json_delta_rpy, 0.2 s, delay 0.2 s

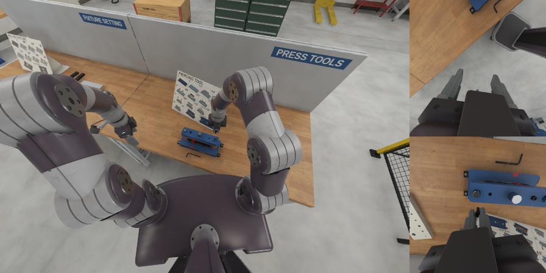R 440 -111 187, 1 -1 -100, 16 99 -1, 12. L 359 298 313, 1 0 -100, -96 -28 -1, 66. Base. Camera 9 -5 867, 50 -4 -86, -9 -100 0

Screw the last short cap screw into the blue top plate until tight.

{"right": {"position": {"x": -2.6, "y": 7.3, "z": -1.2}, "rotation": {"roll": 0.0, "pitch": 0.4, "yaw": 2.0}, "grip": 0.00}}
